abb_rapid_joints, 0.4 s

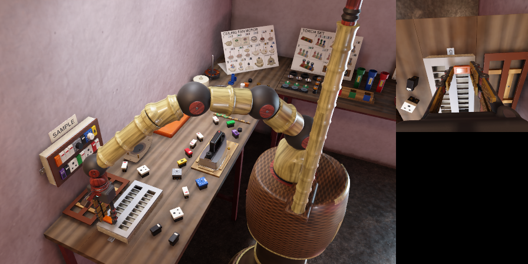R joints -35 49 21 59 -1 51 125, 637 429 67, 1 -1 -100, 100 1 1, 43. Torso joints 262. Base. Camera -47 1026 1122, 35 -72 -61, -90 -44 0
MoveAbsJ [-35.4,49.3,20.9,59.0,-0.6,50.5,125.4], vmax, fine, tool0;
g_MoveTo 42.9;
Set_torso [261.9];
Set_base [0.0,0.0,0.0];

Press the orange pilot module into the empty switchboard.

MoveAbsJ [-35.4,50.4,21.3,58.6,-0.4,49.3,125.3], vmax, fine, tool0;
g_MoveTo 33.2;
Set_base [0.0,0.1,0.0];
